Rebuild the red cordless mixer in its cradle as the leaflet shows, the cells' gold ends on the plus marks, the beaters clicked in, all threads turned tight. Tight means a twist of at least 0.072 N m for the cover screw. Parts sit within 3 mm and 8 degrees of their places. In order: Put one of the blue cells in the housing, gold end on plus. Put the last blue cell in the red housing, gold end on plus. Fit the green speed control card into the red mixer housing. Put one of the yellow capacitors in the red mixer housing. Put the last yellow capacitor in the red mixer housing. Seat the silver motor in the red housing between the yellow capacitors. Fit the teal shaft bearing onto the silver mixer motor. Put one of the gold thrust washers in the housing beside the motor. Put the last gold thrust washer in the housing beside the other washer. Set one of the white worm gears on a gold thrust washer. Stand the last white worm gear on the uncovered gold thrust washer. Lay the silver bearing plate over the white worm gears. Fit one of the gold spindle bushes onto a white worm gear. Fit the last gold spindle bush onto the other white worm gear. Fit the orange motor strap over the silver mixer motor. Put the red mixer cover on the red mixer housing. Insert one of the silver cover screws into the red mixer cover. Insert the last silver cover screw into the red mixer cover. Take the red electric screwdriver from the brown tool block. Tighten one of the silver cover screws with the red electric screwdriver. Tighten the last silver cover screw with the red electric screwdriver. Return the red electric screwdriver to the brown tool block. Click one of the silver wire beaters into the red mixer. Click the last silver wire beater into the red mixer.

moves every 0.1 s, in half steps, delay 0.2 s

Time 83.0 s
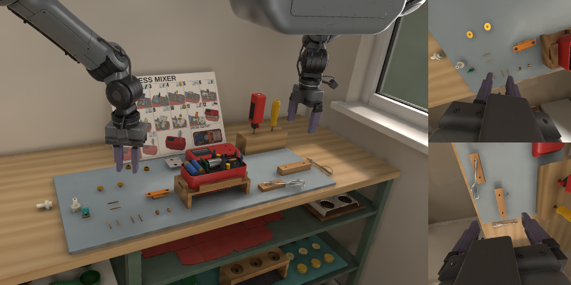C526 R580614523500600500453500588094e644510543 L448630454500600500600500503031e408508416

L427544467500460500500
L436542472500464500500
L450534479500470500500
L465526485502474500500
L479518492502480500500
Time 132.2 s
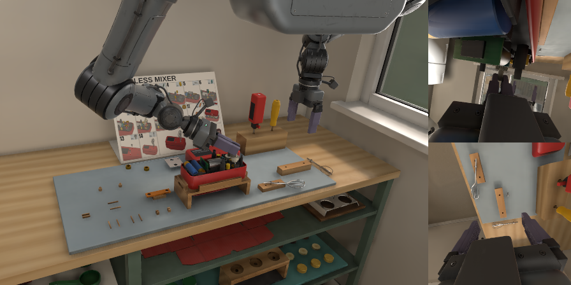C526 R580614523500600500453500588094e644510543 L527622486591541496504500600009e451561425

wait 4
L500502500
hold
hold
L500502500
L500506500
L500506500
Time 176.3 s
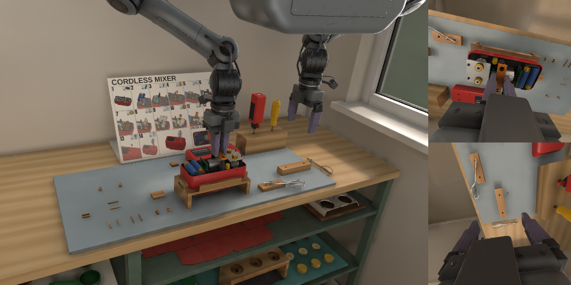C526 R580614523500600500453500588094e644510543 L513625485500600500412500453017e448518488

L500506500
hold
hold
hold
R483496504 L500504500
R463492508 L500506500
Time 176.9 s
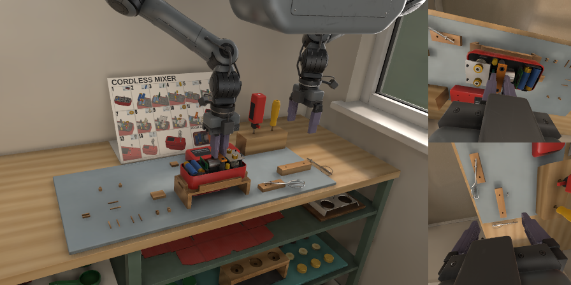C526 R580614523500600500453500588094e644510543 L513626485500600500412500453017e449519488

R434494516 L498508500
R412498519 L500506500
R395504522 L500504502
R389508525 L500504502500500500510
R387516525e386518519 L500502500500500500507
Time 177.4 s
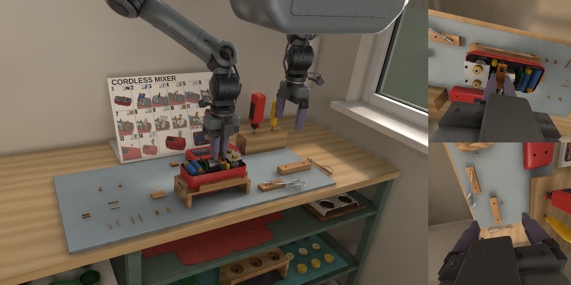C526 R564613527500600500453500588094e625514550 L513628485500600500412500453017e449520487

R387522525e386514511 L500498498
R391530525 L500488500
R395540524500502500500 L500476500
R402554520 L496472498498492500500
R410564519 L493472493494482497536
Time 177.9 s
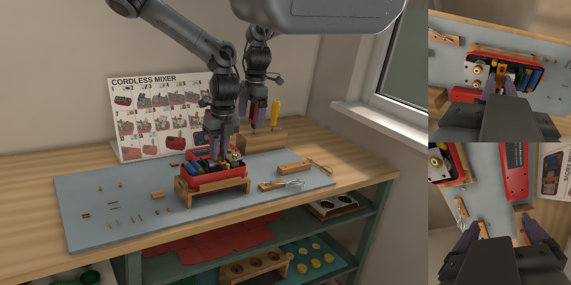C526 R533619534500600500453500588094e595520551 L513626485500600500412500453024e448518488

R430574517 L483474488491466493500e460482482
R451576511 L470476481487452489500
R471570505 L462478474485444486500
R486558503 L457480470485440484500
R496540504 L455484469488440483500
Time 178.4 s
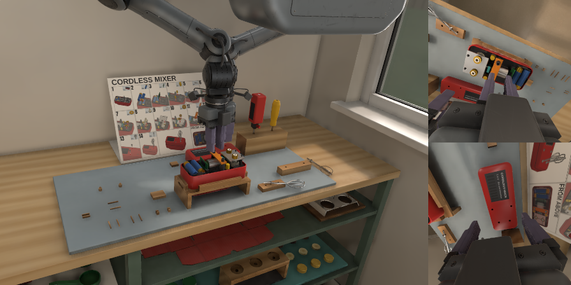C526 R513638538500600499454501589094e575530541 L508619482507600493430500429031e435514480

R500524502 L452488473492440481500
R500512502 L452490473494440479500
L450492475496438480500e434482371
L452496475498438480500e449480368
R502500500 L454500477500440480500
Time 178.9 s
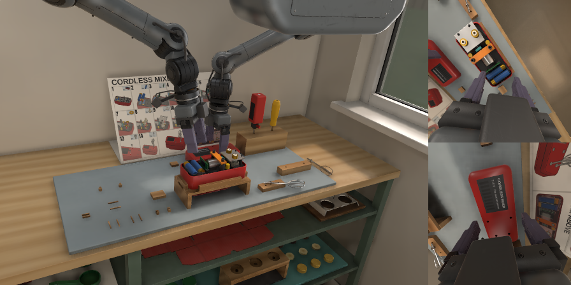C526 R512646538500600500454500589094e572533538 L495615474529596495481500402060e413511448

L458504480502444480500
L463506486504450482500
L473508491505460486500
L480512494505468490500
L488512497503478492500
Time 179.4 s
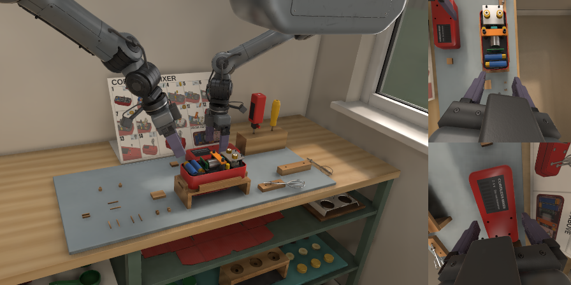C526 R512646538500600500454500589094e572533538 L483616469543589515534500406060e407507418

L494508499502486496500
L498504502
hold
hold
hold
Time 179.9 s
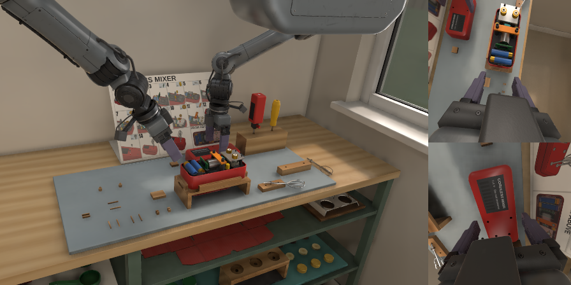C526 R512646538500600500454500589094e572533538 L481618468544587524547500412060e408508413

hold
L502500500
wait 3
R500508500
R500514498
R500520498500498500500
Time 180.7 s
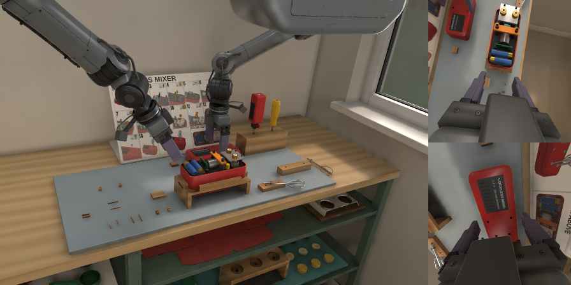C526 R512646538500600500454500589094e572533538 L481618468544587524547500412060e408508414

R500520500
R500520500
R500522498
R500520498
R500516500
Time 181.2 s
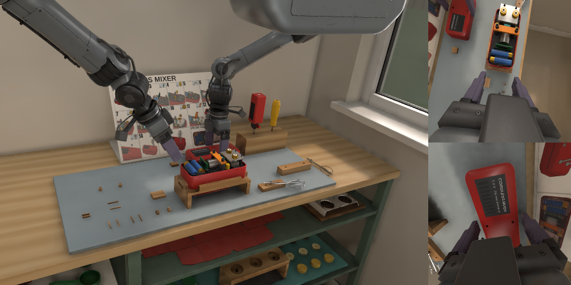C526 R512652538500600500453500588094e570536535 L481618468544587524547500412060e408508414

R498512502
R500510500500500500481
hold
hold
hold
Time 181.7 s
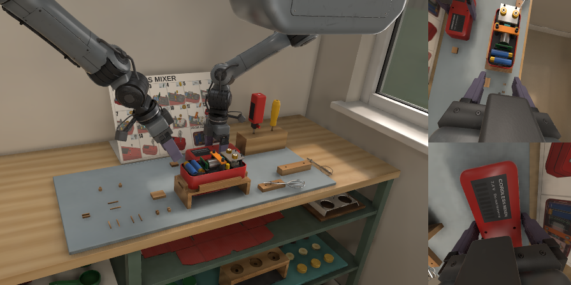C526 R512656538500600500453500588094e569538533 L481618468544587524547500412060e408508414

hold
hold
R500500500
R500488500
R498472498
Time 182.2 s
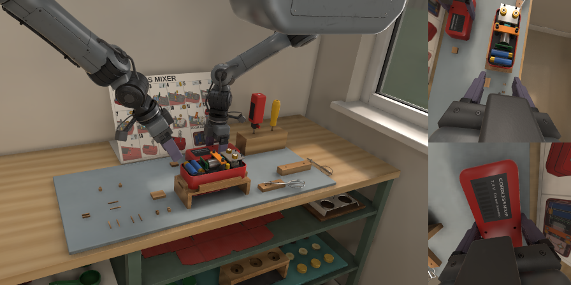C526 R512656538500600500453500588083e569538533 L481618468544587524547500412060e408508414

R495452489e509474527
R488436477
R482420462
R477410447
R474408439
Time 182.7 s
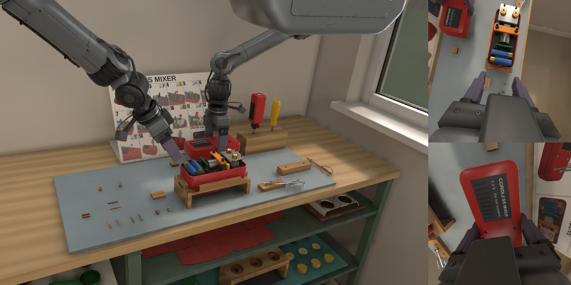C526 R510641533500600500453500588083e572531539 L482618468544587524547500412060e408508414

R470412435
R470422437e466472501
R473436443e456458502
R477454449e454458499
R482474458e458466496
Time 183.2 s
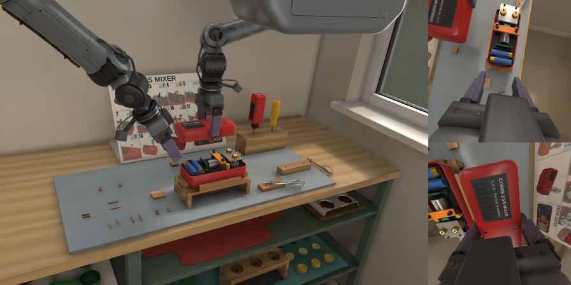C526 R503619516500600500453500588083e566523542 L481618468544587524547500412060e408508414

R489498469
R492518481
R495524489
R498518498
R500510502
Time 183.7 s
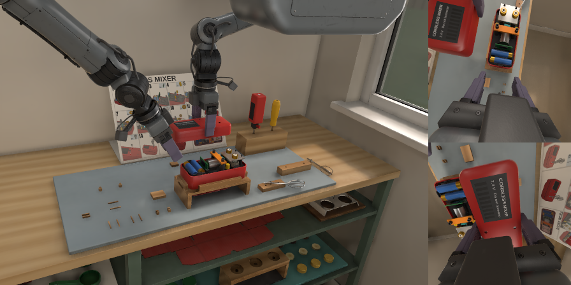C526 R499619509500600500453500588083e559521539 L481618468544587524547500412060e408508414

hold
hold
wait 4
R507500487
R517500470
R527500448
